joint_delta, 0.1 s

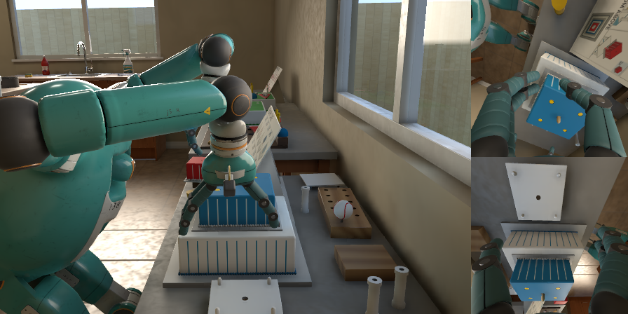R joints 95 104 -54 111 116 -87 -151, 442 -347 163, -3 20 -98, -100 -10 1, 126, tips 0 -82 141, 12 81 143, -12 81 143. L joints 144 46 -82 105 -56 85 111, 378 -26 224, -12 -5 -99, 92 36 -13, 31, tips 0 24 146, 12 -23 146, -12 -24 147. Torso joints 339. Base. Camera 474 -1049 474, -2 97 -26, 100 2 -2

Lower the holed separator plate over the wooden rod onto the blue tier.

R464476480507412528530500t500500500i500500500m500500500 L500500500500500500500501t500500500i500499500m500500500
